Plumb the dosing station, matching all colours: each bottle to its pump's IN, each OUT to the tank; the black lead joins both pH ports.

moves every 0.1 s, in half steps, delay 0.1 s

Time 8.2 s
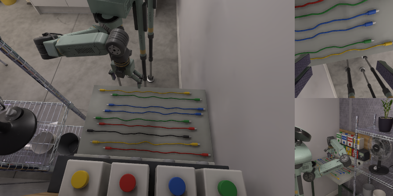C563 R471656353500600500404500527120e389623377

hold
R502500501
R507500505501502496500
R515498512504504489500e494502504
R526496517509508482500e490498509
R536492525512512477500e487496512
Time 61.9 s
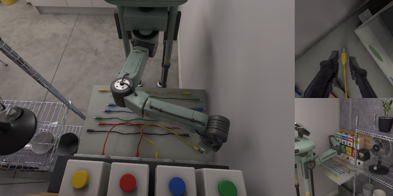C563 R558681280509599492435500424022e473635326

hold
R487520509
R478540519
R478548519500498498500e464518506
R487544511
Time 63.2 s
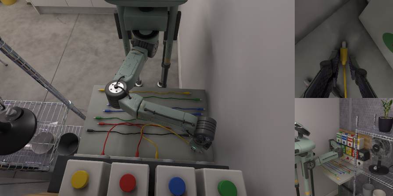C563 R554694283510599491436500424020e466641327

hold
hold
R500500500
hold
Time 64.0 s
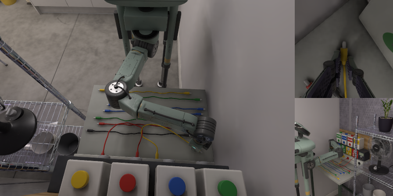C563 R554694283510599491435500424012e466641327

R500450500498504502500
R500446500496506502500e509464505
R500454500496510504500e507464507
R494448501495514507500e507460509
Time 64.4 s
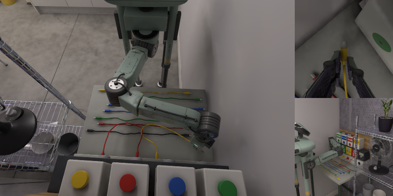C563 R553684283508599489432498427012e467634328

R484432502493518509500e506452513
R466416504491524511500e498442520
R448406504489530513500e491432529
R430406506490532515500e484432536
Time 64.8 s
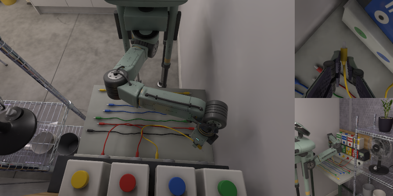C563 R547667284498598482421488440012e467622332

R422416507490532517500e480440538
R422444507494528515500e475456533
R428468506495524513500e472484521
R442486504497518508500e473510507
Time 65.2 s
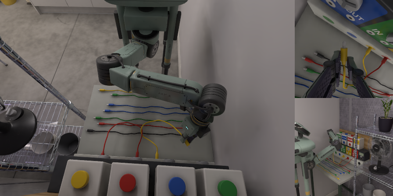C563 R532654285486596478413477457012e463613338

R450498504497514508500e476512505
R438504505497516510500e472498515
R424504506497520512500
R430502506497518510500
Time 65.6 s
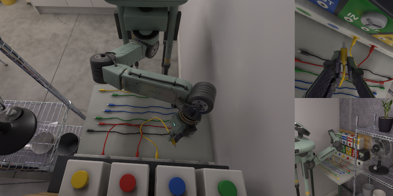C563 R517653286475594478410469470012e455614342

R444502504497516508500
R444504506499516510500
R434506507499518512500e474490523
R428508506499518512500e473488527
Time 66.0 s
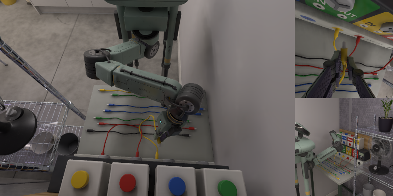C563 R506654287467592480409463481012e450613345

R428508506497520510500
R442510504499516508500
R452512501501514508500
R452518487501516510500
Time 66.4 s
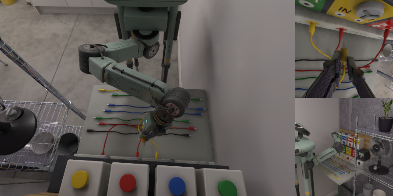C563 R492656288458589483410457493012e445612350

R449526473499518512500
R464526470499514510500
R481522470499508506500e511504489
R488520467
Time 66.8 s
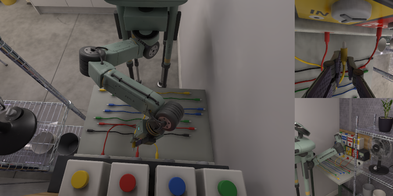C563 R483661283451586489413450503012e444614349

R488520467
R491516477500500500500
hold
hold
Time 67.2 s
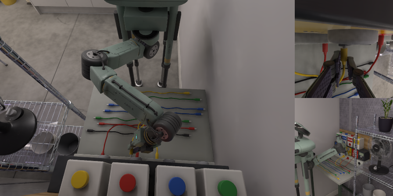C563 R481665278450586489414450504012e446616346

hold
R501498490
R502498480
R502500480500502500500
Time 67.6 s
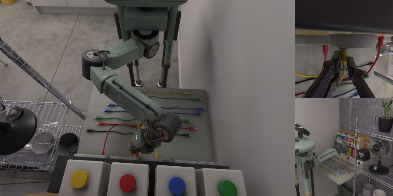C563 R482664276450586489413450504012e447617345

R500500484
R498500486498498500500
R498502484496498500500
R498502478494498499500
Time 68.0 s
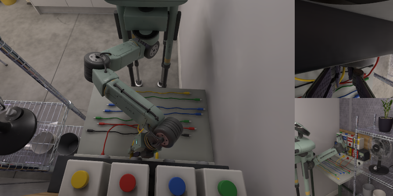C563 R482664273450586489414450504012e449618344

R497502472494496499500
R497502470494496501500
R496504466
R496504466e504496500
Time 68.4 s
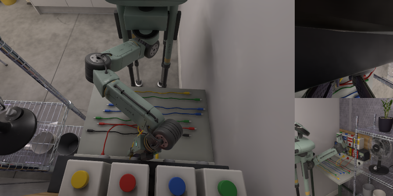C563 R481664271450586489413450503013e450619342

R495504474
R499502490496500500500
R500500502498502500500
R500498504500502500500
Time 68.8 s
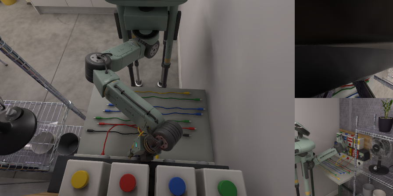C563 R481664271450586488413450503012e449618343

hold
hold
R500498502500502500510
R500498504500502500509
hold
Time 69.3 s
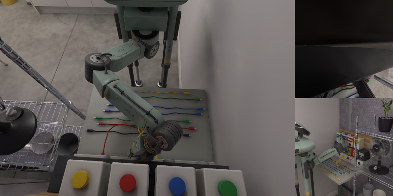C563 R481664271450586489413450504015e449618343

hold
R502498502
R508486517502504500500
R514474537502510498500
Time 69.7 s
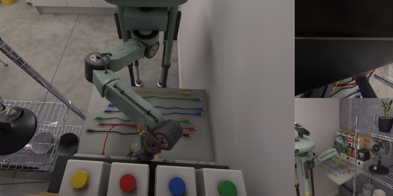C563 R482664271450586489413450504022e449617343

R511470565499526492500e487478524
R503472586498542486500e473478533
R480480577498544484500
R462490553498538486500
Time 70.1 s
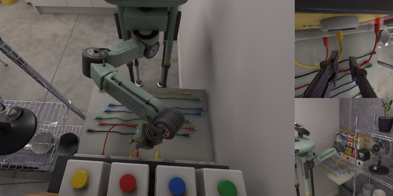C563 R484658284454589497413455520022e446614348

R455498533499532488500
R454498519499528492500
R439500515497532492500e466502534
R425502514497538488500e458504543
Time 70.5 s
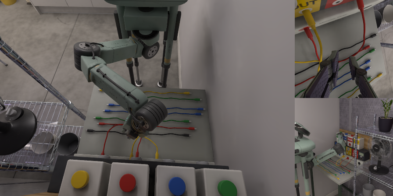C563 R475657292462592505417463542022e438614355

R431500514495536489500
R447500512495528492500
R449500512495528494500
R435500513493532493500
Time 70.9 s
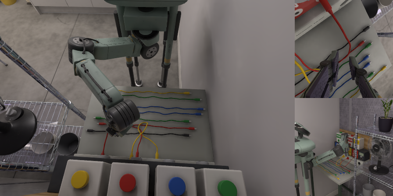C563 R462657295471595510427471562022e430615363

R429500514493534491500e467506544
R433500515493534493500e473502543
R445504512493530495500
R453508509493526495500
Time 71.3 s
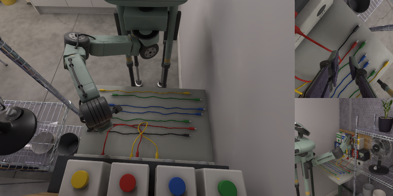C563 R446657299480597512445479581022e422617373

R441522511489532495500
R427542516487542493500
R425560516485548494500e462532557
R431572514485550494500e466534556
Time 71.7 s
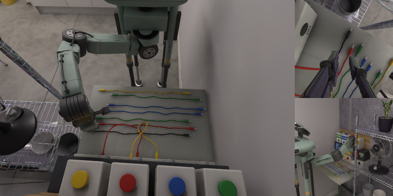C563 R433664301488599508468488594022e415623383

R445570510485544496500
R457564509488538497500
R476548505490526499500
R492534503494514501500
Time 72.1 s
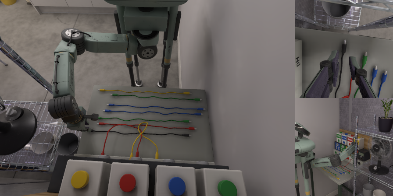C563 R422678304492600502499498600022e410630391

R500516500498506500500
hold
hold
hold
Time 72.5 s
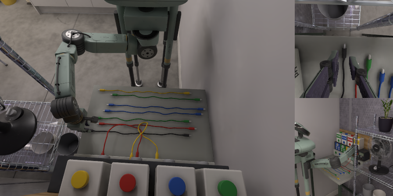C563 R421681304492600500503500600021e409631392

R510522499500502500500
R516542500500506500500e498510496
R514550500
R508544499
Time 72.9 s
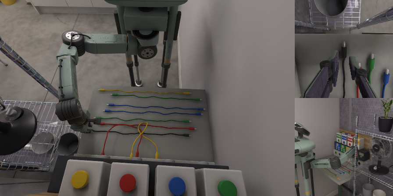C563 R423687304492600501506500600022e409633391

R504536500
R502526500
R500514500
hold
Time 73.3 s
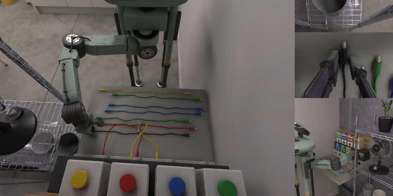C563 R424694303492600500506500600022e408636391

hold
R500500500500500500479
hold
hold
hold
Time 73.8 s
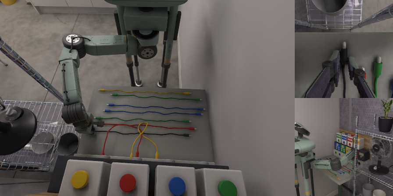C563 R424694303492600500506500600013e408637391

hold
hold
hold
hold
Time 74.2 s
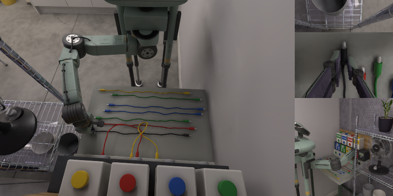C563 R424694303492600500506500600012e408637391

hold
hold
R500476500500496500500
R500454500500488500500
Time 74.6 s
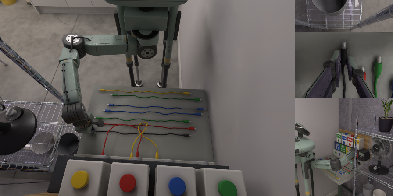C563 R424694303492600500506500600012e408637391

R500450500500476500500e506476501
R500460498500466500500
R504460496500456500500
R508458495500448500500
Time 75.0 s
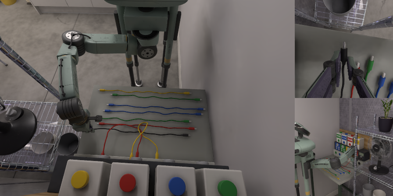C563 R424683303492600498481500598012e409633392

R509458493500448500500e504488498
R511460491500450500500
R513460489500450500500
R513464489500450500500
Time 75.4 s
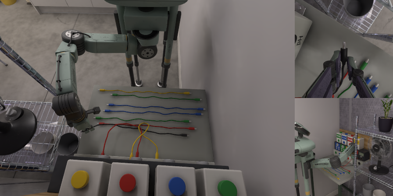C563 R427674301494600495446501584012e410631390

R515464488500450500500
R517462486500448500500e508490483
R519466486500450502500e508488483
R516478484500458502500e508492481
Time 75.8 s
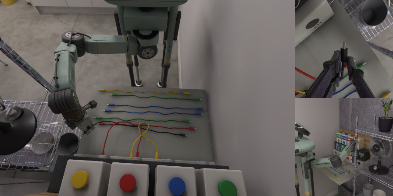C563 R430666298495600493419500558012e411629387

R513498476500456500500
R511516471500450498500
R507528471500446500500
R501532476500452500500
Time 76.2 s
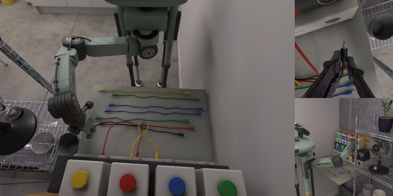C563 R432667294498600492405500530012e412631383

R499540474498464500500e500524482
R499548472498474500500e500524484
R499548472e502522482
R499542474500496500500e504522479
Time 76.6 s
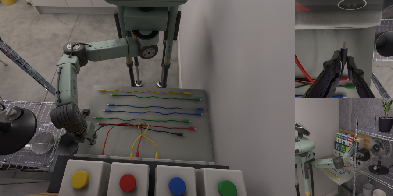C563 R432677287500600492400500506012e412638377

R500526484e503512488
hold
hold
hold
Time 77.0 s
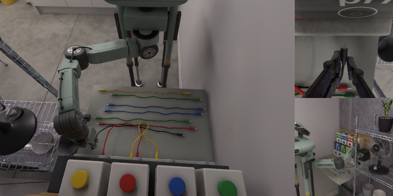C563 R432681285500600492400500506012e413640376

R499500490500498500500
R498500482500496500500
R498500482500496500500
R498500484
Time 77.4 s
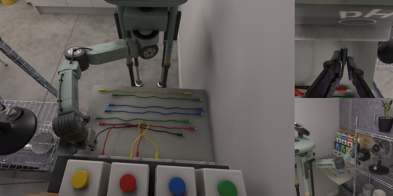C563 R432681282500600492400500504012e414640373

R498500484498500500500
R500500484496500500500
R500502480494500501500
R502502478494500501500
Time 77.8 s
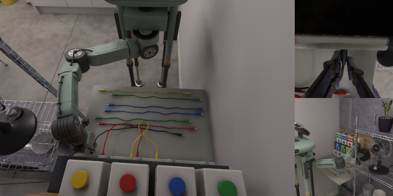C563 R432681280500600491400500503012e414641372

R501502476494500501500
R503502475
hold
R502504480
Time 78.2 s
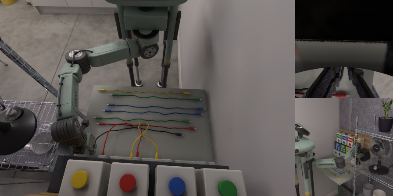C563 R432681279500600492400500504012e415641370

R501502492496500500500
R500498502500500500500
R500498504e497492510
R500498504
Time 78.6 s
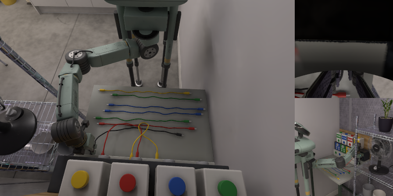C563 R432681279499600492400500504012e415641370

hold
hold
R500500500500500500500
hold
hold
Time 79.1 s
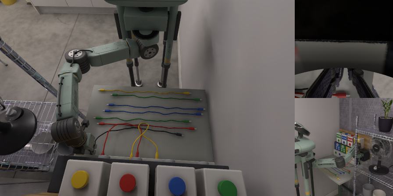C563 R432681279499600491400500504012e415640370

hold
R500500502500500500510
hold
hold
hold
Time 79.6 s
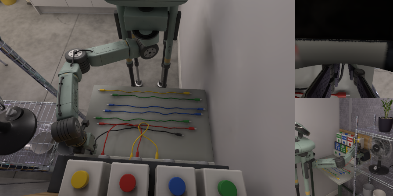C563 R432681279499600491400500504022e415640371

R501492506
R500474520
R500454536502502500500
R501444544502510500500
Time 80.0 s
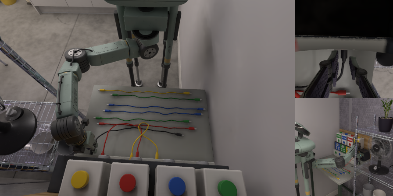C563 R432679281499600491400500504022e414639372

R502448540500520500500e495468529
R501462530500532500500e497472527
R501472524500540498500e500476516
R503478528502546498500e498478520
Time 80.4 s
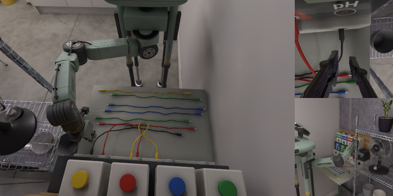C563 R432667289498600491402500522022e413632379

R502486532502550500500e497480525
R500496536500550500500e493486531
R500506536500548500500e493492531
R500512534502546500500e493494529
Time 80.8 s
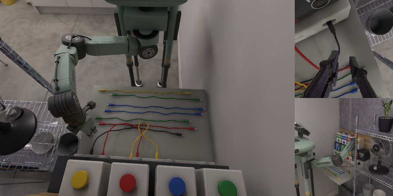C563 R432665296496600493414500551022e412629384

R500516532502548500500e495494525
R502520532500552500500e493494531
R502522534500552500500e493496531
R500520532500550500500e495496527
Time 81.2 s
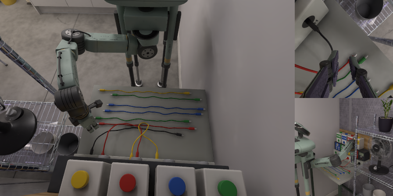C563 R433668303493600495438500578022e411628390

R499520530500548498500e497494525
R501522530500548498500
R501526528502548500500
R500530522502550500500
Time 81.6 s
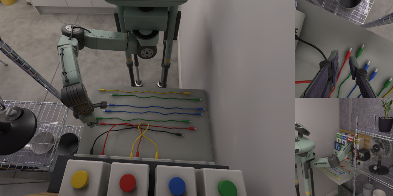C563 R433673309492600497470500595022e410627396

R502532516500544500500
R501532508500532500500
R500526504500518500500e500502502
R500514500
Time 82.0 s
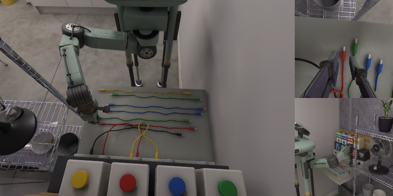C563 R433679313492600500501500600022e409628398

hold
hold
hold
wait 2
R500500498
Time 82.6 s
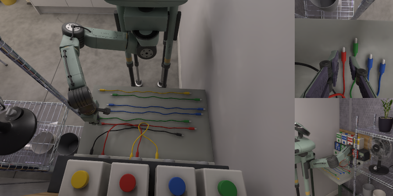C563 R433681313492600500504500600022e409627398

hold
hold
hold
R516520500500502498500
R528542499
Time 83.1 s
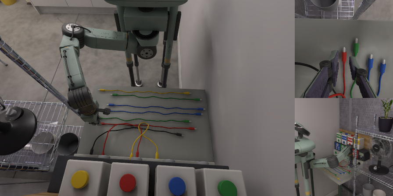C563 R433681313492600500504500600022e409627398

R526550499
R516544500
R510538501e498510496
R504530500
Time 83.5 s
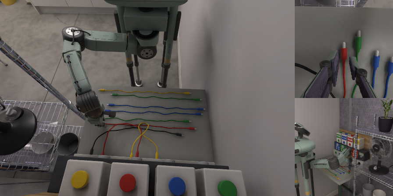C563 R438691313492600500504500600022e408632396

R500514500
R500504500
R500502500500500500478
hold
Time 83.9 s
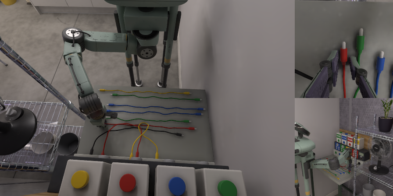C563 R438694313493600500504500600022e408633396

hold
hold
hold
hold
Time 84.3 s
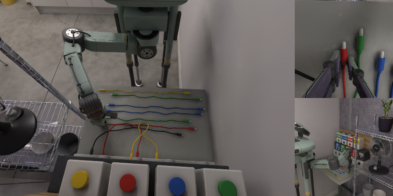C563 R438694313493600500504500600013e408633396

hold
hold
hold
hold
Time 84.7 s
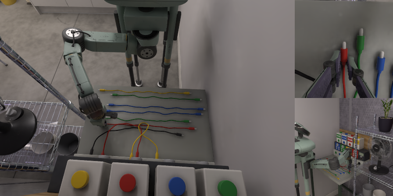C563 R438694313493600500504500600012e408633396

R500474500
R500442500500494500500
R500410500500476500500
R500394504500458500500e511462507
